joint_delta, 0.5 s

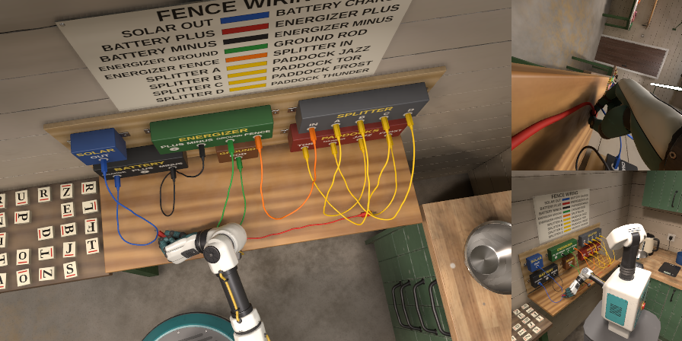R joints 10 20 102 79 -83 -135, 481 -148 11, 72 45 -52, -56 83 -6, 0, tips 15 39 123, 15 63 126, 7 44 64, -10 41 57, -21 40 52. Torso joints 429. Base. Camera 244 -340 1293, 26 -8 -96, -29 -96 0

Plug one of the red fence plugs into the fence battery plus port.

R505505510492493519501t502514495i504478492m500501499r499500499l500500500 B500500500
